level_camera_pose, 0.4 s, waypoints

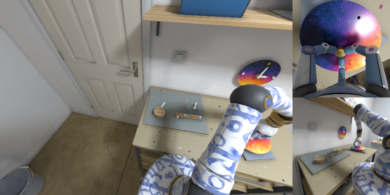R 621 638 273, 1 100 0, 3 0 -100, 22, tips 0 -20 132, 15 8 132, -17 12 133. Base. Camera 686, 0 74 67, 100 0 0
R655659318501600500503500400022t500500500i500500500m500500500 B500500500

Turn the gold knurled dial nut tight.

R655659318501600501455501411024t500499500i501500500m499500500
